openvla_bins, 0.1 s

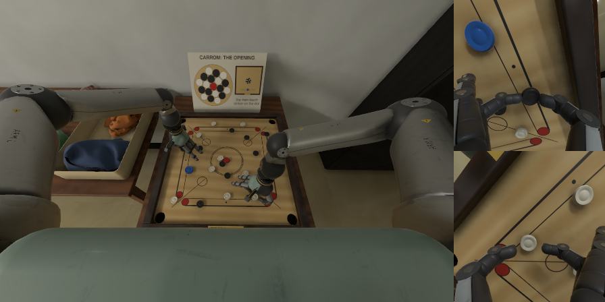R 121 194 655, -9 63 77, -76 -55 35, 37, tips 0 -28 129, 23 103 129, 0 26 130, -23 101 131. L -222 -9 783, 0 54 84, -90 -37 23, 24, tips 0 23 129, 23 -91 139, 0 -18 130, -23 -88 141. Base. Head 0 57. Camera 681, 0 -54 -84

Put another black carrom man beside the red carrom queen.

128 128 128 128 128 128 74 128 128 128 128 128 128 128 128 128 128 128 128 140 126 124 128 128 127 19 128 127 128 128 128 128 128 129 128 128 128 128 128 128 128 128 128
